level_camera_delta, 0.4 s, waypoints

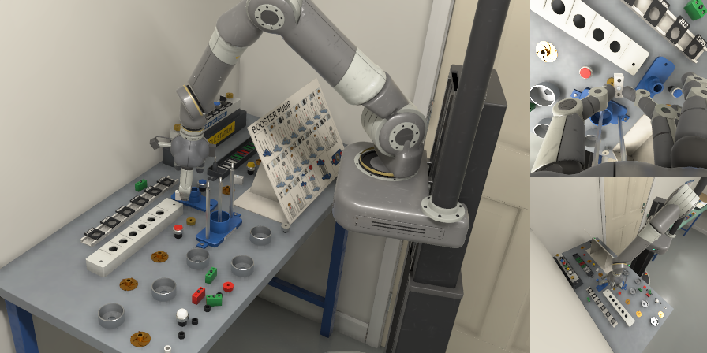R -161 934 1420, -10 99 7, -1 -7 100, 9, tips 0 -17 175, 30 104 172, 0 15 177, -30 104 172. Base. Camera 1903, 3 53 85, 100 -6 0

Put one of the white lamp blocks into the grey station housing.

R529495618500553500491t500507498i500495503m500490496r500495503 B500500500
